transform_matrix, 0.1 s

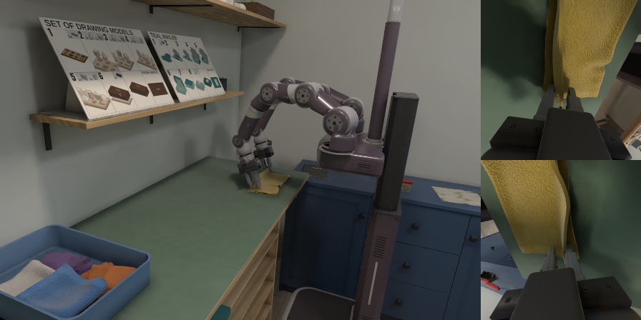R 435 -169 887, -36 -1 -93, 93 4 -36, 20. L 418 72 887, -37 -1 -93, -93 -4 37, 26. Base. Camera -80 1469 1463, 37 -88 -29, -92 -40 5
right matrix: -0.041 0.933 -0.359 0.435 0.999 0.040 -0.011 -0.169 0.004 -0.359 -0.933 0.887; gripper: 0.020
left matrix: 0.041 -0.928 -0.370 0.418 -0.999 -0.038 -0.014 0.072 -0.001 0.370 -0.929 0.887; gripper: 0.026
base: 0.000 0.000 0.000

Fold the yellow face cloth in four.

right matrix: -0.041 0.939 -0.340 0.439 0.999 0.038 -0.017 -0.169 -0.003 -0.341 -0.940 0.890; gripper: 0.030
left matrix: 0.041 -0.935 -0.351 0.421 -0.999 -0.040 -0.011 0.072 -0.003 0.351 -0.936 0.890; gripper: 0.030
